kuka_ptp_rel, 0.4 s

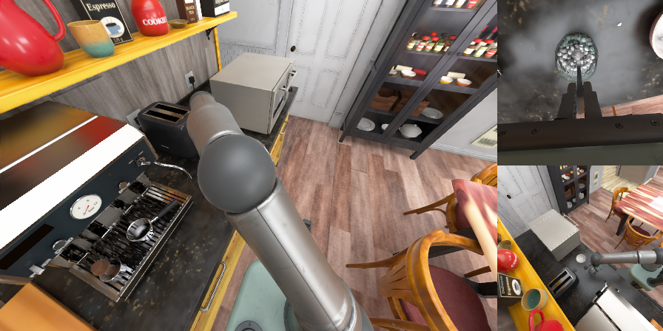R joints -76 37 -34 79 18 74 143, 377 458 1034, -2 -8 -100, 98 -22 0, 9. Torso joints 513. Base. Camera 4 178 1521, 60 24 -76, 37 -93 0

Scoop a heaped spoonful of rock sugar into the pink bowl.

PTP_REL {A1 0.29, A2 -6.70, A3 1.32, A4 10.78, A5 4.36, A6 -13.77, A7 -4.51}
GRIP(0.1)
